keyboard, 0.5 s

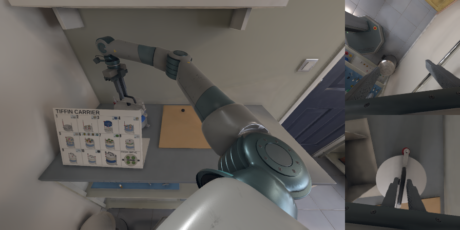R -293 371 599, 1 100 0, 31 0 95, 23. L -496 267 -369, 0 100 0, -71 0 -70, 128. Base. Head -45 41. Camera 1460, 0 66 75, 100 0 0

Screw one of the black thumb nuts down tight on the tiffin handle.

R> d42 r27 w38 q4
